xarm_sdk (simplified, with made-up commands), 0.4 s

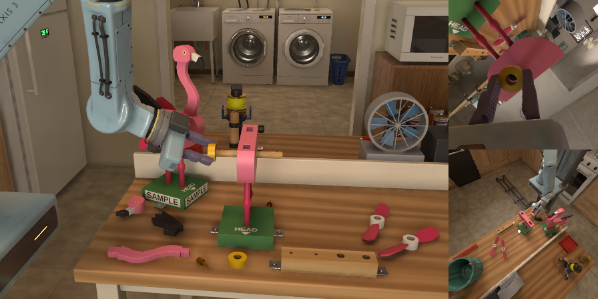R 464 309 190, 86 26 -43, -1 86 50, 32. Base. Camera 596 -534 518, -11 92 -37, 99 11 -1
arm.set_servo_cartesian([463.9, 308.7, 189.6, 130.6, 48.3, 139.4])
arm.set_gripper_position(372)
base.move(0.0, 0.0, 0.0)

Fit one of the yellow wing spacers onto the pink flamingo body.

arm.set_servo_cartesian([474.2, 309.4, 188.8, 130.6, 48.3, 139.4])
arm.set_gripper_position(264)
